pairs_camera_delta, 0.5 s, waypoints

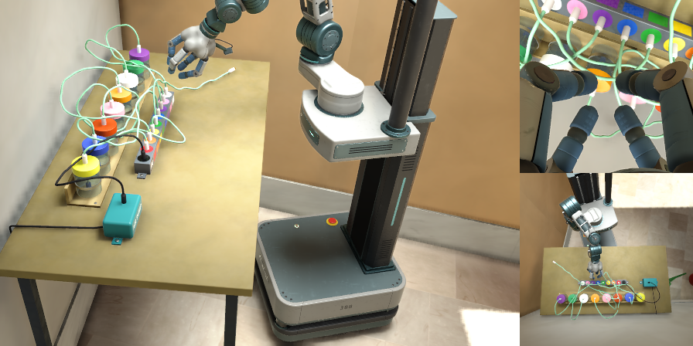R -252 -322 1759, -62 55 55, -43 34 -84, 31, tips 0 -25 158, 25 0 158, 0 25 157, -25 0 157. Base. Camera 1049, 6 -79 -61

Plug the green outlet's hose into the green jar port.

position x=+70 y=-79 z=+140 rotation rx=+24.4 ry=+2.9 rz=-21.9 thumb thumb_x=+0 thumb_y=+0 thumb_z=+0 index index_x=+0 index_y=+0 index_z=+0 middle middle_x=+0 middle_y=+0 middle_z=+0 ring ring_x=+0 ring_y=+0 ring_z=+0 | base forward=+0 left=+0 turn_left=+0.0
